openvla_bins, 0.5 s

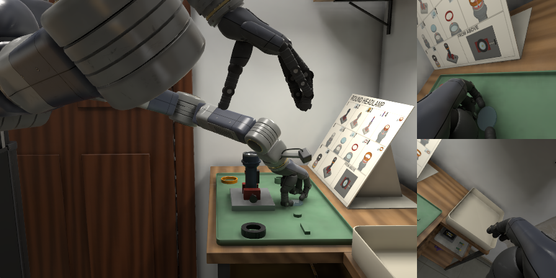R 83 -57 581, 1 98 19, 100 -1 -1, 96, tips 15 -12 123, 21 106 124, 4 106 125, -13 107 122, -28 104 102. L 234 175 1023, 5 97 22, -74 18 -65, 21, tips 17 -22 107, 17 -71 108, 6 -44 68, -10 -40 60, -21 -40 54. Base. Camera 372, -2 -98 -19

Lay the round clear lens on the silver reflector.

128 128 128 128 128 128 255 128 128 128 128 128 128 128 128 128 128 128 128 128 128 128 123 72 117 127 149 134 15 128 128 128 128 127 129 128 128 126 128 127 126 128 127 126 128 128 128
